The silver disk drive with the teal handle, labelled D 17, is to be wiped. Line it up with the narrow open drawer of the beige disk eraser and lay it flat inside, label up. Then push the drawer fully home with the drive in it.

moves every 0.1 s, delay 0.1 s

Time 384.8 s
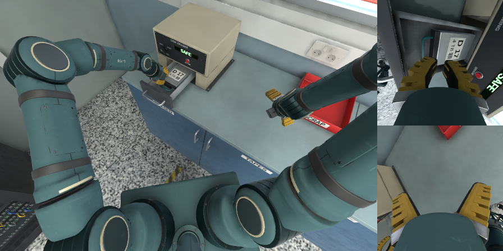C562 R586632340526582551546536419087e571515280 L467649399532583545549445567010e423561316

L477494469514500490500
L475499464514500490500
L474507462512500491500e460503475
L474515464510501492500e459514478
L475525467507501494500e465520483
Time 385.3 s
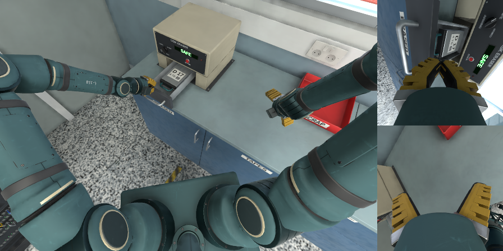C562 R586632340526582551546536419087e571515280 L454648381545563563537422551000e404555302

L481530472504500497500e474523490
L489533482502500499500e485525500
L495532493e493525507
L498522500
L500509501
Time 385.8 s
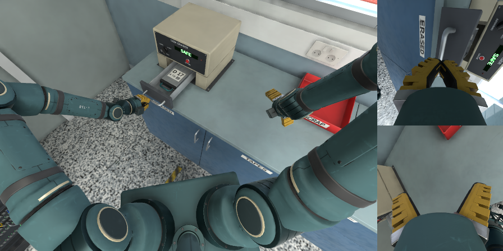C562 R586632340526582551546536419087e571515280 L447664371548557567534418547000e393567299

hold
L500500499
hold
hold
L506500508
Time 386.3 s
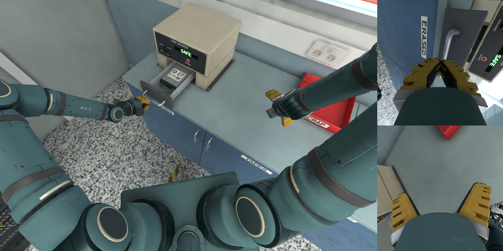C562 R586632340526582551546536419087e571515280 L447665371548557566534418547000e393569300

L512500516
L515500520
L515500522
L519499528
L524500534e520512519
